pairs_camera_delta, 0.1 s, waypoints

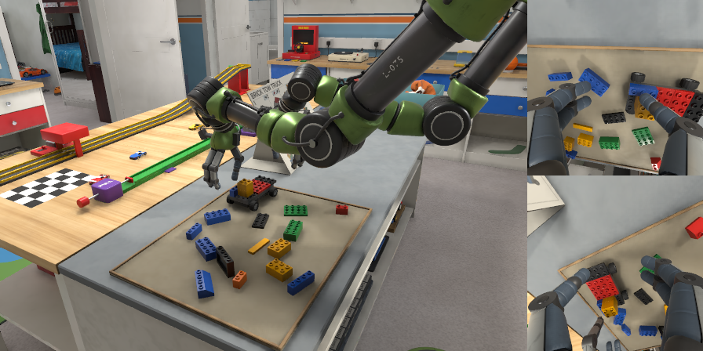R 65 -50 1108, 3 91 41, 64 30 -71, 72, tips 0 -45 145, 12 44 147, -12 44 147. L -105 11 1035, -6 95 30, 56 -22 80, 67, tips 0 43 143, 12 -41 144, -12 -41 144. Base. Camera 533, -3 -91 -41

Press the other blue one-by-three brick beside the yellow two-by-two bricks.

R: position x=+0 y=+0 z=+0 rotation rx=-0.1 ry=-0.4 rz=-0.3 grip=+1 thumb thumb_x=+0 thumb_y=+1 thumb_z=+0 index index_x=+0 index_y=+0 index_z=+0 middle middle_x=+0 middle_y=+0 middle_z=+0 | L: position x=-18 y=+24 z=-26 rotation rx=+0.5 ry=-0.6 rz=-0.3 grip=-18 thumb thumb_x=+0 thumb_y=-13 thumb_z=-2 index index_x=+0 index_y=+9 index_z=-1 middle middle_x=+0 middle_y=+9 middle_z=-1 | base forward=+0 left=+0 turn_left=+0.0
